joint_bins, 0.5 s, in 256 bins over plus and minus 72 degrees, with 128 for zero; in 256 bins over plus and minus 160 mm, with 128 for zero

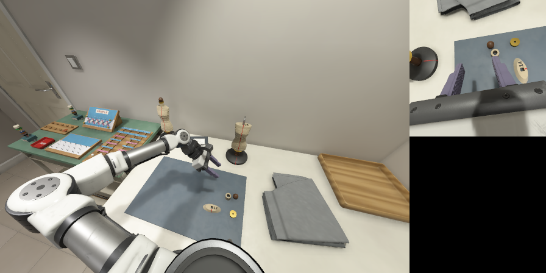R joints -81 97 100 116 44 60 75, 633 16 144, -4 -71 -71, -100 6 0, 52. Torso joints 656. Base. Head 9 40. Camera 254 13 657, 75 12 -65, 15 -99 0

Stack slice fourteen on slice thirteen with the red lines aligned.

105 124 143 148 141 120 135 120 128 128 128 128 128 128
